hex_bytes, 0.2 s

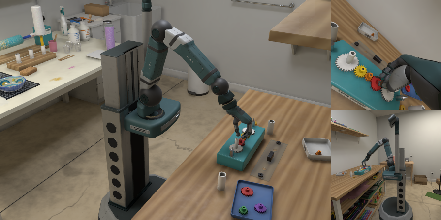R 334 820 1271, 0 100 0, 82 0 -57, 8, tips 15 34 124, 24 56 125, 6 58 125. Base. Camera 925, 0 48 88, 100 0 0

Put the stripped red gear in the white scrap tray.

80180080D800800800BF18008008008007DD7FB800800800800800800
